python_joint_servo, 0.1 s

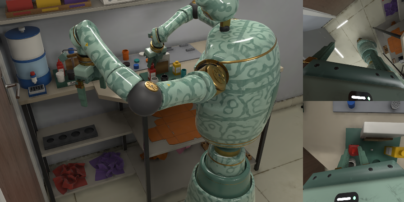R joints 104 45 -104 121 101 -106 -38, 474 -219 119, 32 -22 -92, -50 -86 3, 27. L joints 144 70 -112 101 163 -139 84, 412 410 324, 0 0 -100, 0 -100 0, 110. Torso joints 325. Base. Camera -135 1150 889, 34 -76 -56, -92 -39 -3
right.servo_j([1.816, 0.779, -1.819, 2.106, 1.767, -1.851, -0.671])
right.gripper.move(0.027)
left.servo_j([2.512, 1.220, -1.959, 1.759, 2.837, -2.426, 1.470])
left.gripper.move(0.110)
torso.move(0.325)
base.move(0.000, 0.000, 0.000)

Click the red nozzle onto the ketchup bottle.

right.servo_j([1.802, 0.794, -1.801, 2.081, 1.795, -1.821, -0.726])
right.gripper.move(0.000)
left.servo_j([2.512, 1.219, -1.959, 1.758, 2.837, -2.426, 1.470])
